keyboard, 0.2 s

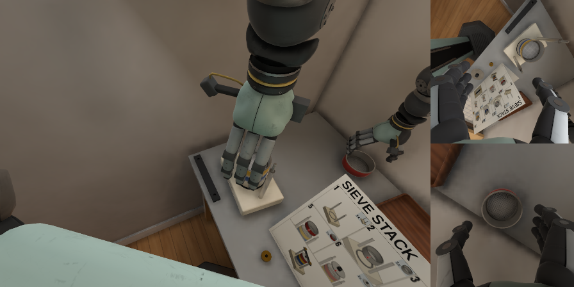R 545 588 408, 0 100 1, -92 0 40, 111, tips 0 -65 145, 23 64 147, 0 64 147, -23 64 147. L 71 300 215, 1 100 0, 45 0 89, 112, tips 0 66 145, 23 -64 147, 0 -64 147, -23 -63 147. Base. Camera 690, 0 80 61, 100 0 0

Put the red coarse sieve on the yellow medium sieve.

R> f26 w1 x3 thumb 0 4 0 index 0 -1 0 middle 0 -1 0 ring 0 -1 0
